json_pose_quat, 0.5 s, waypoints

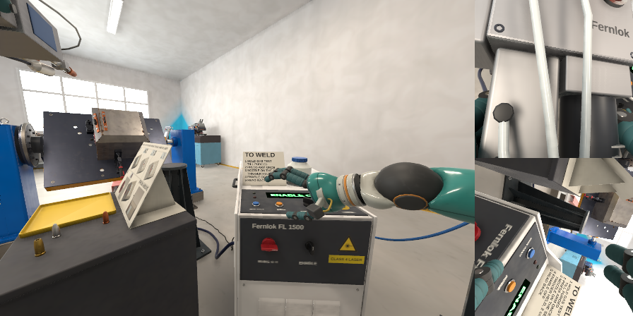R 518 -280 787, 88 32 -35, 20 42 88, 101, tips 0 -59 146, 12 58 146, -12 58 147. L 448 196 1080, 53 -22 -82, 9 -95 31, 71, tips 0 51 144, 12 -39 146, -12 -36 145. Base. Head -20 8. Camera 181 -31 946, 93 -34 -14, -34 -94 0
{"right": {"position": [0.518, -0.280, 0.787], "rotation": [0.398, 0.353, 0.743, 0.406], "gripper": 0.101, "thumb": [0.000, -0.059, 0.146], "index": [0.012, 0.058, 0.146], "middle": [-0.012, 0.058, 0.147]}, "left": {"position": [0.448, 0.196, 1.080], "rotation": [0.139, 0.950, 0.087, 0.265], "gripper": 0.071, "thumb": [0.000, 0.051, 0.144], "index": [0.012, -0.039, 0.146], "middle": [-0.012, -0.036, 0.145]}, "base": [0.000, 0.000, 0.000], "head": [-0.350, 0.140]}

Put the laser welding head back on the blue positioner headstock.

{"right": {"position": [0.539, -0.232, 0.854], "rotation": [0.307, 0.338, 0.706, 0.541], "thumb": [0.000, -0.059, 0.145], "middle": [-0.012, 0.057, 0.147]}, "left": {"position": [0.445, 0.196, 1.086], "rotation": [0.132, 0.951, 0.087, 0.264], "gripper": 0.056, "thumb": [0.000, 0.023, 0.142], "index": [0.012, -0.016, 0.142], "middle": [-0.012, -0.015, 0.142]}}
